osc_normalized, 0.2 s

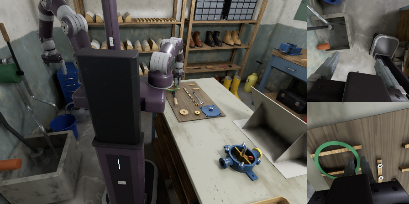R 579 -325 48, 1 -1 -100, 29 -96 1, 19. L 239 499 262, 0 0 -100, 0 -100 0, 94. Base. Camera -704 -206 716, 82 6 -56, 8 -100 2

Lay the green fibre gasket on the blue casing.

[-0.006, 0.000, -0.043, 0.000, 0.000, 0.000, 0.59, 0.000, 0.000, 0.000, 0.000, 0.000, 0.000, -1.00, 0.000, 0.000, 0.000]
